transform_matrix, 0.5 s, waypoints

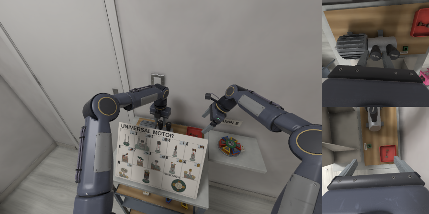R 604 -77 212, -1 42 -91, 100 1 -1, 110. L 608 167 147, 0 0 -100, -15 -99 0, 40. Base. Camera 57 21 748, 74 19 -64, 25 -97 0
right matrix: -0.003 1.000 -0.011 0.604 0.907 0.008 0.420 -0.077 0.420 -0.009 -0.907 0.212; gripper: 0.110
left matrix: 0.989 -0.148 -0.001 0.608 -0.148 -0.989 -0.001 0.167 -0.001 0.001 -1.000 0.147; gripper: 0.040
base: 0.000 0.000 0.000

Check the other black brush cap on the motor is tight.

right matrix: -0.003 1.000 -0.011 0.604 0.907 0.007 0.421 -0.078 0.421 -0.009 -0.907 0.211
left matrix: 0.988 -0.152 -0.005 0.608 -0.152 -0.988 -0.002 0.167 -0.005 0.002 -1.000 0.177; gripper: 0.043
